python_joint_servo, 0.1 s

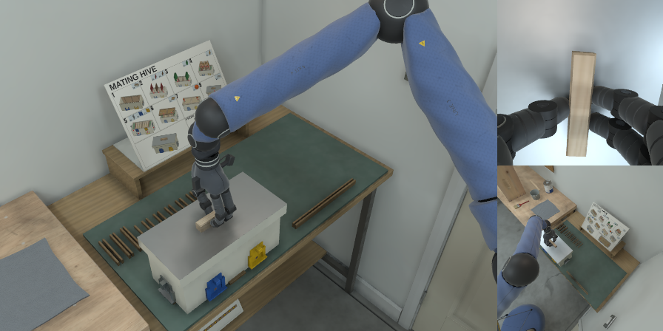R joints -1 129 -33 100 -51 36 -4, 469 -849 219, -1 4 -100, -25 97 4, 16, tips 0 -20 176, 15 18 178, -15 18 178. Torso joints 624. Base. Camera 818 -18 1189, -36 -65 -66, -87 49 -1
arm.servo_j([-0.011, 2.260, -0.569, 1.739, -0.891, 0.621, -0.076])
arm.gripper.move(0.016)
arm.move_thumb(0.000, -0.020, 0.176)
arm.move_index(0.015, 0.018, 0.178)
arm.move_middle(-0.015, 0.018, 0.178)
torso.move(0.624)
base.move(0.000, 0.000, 0.000)

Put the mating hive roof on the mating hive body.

arm.servo_j([-0.015, 2.249, -0.569, 1.742, -0.888, 0.608, -0.072])
arm.gripper.move(0.001)
arm.move_thumb(0.000, 0.001, 0.167)
arm.move_index(0.015, 0.002, 0.171)
arm.move_middle(-0.015, -0.001, 0.170)
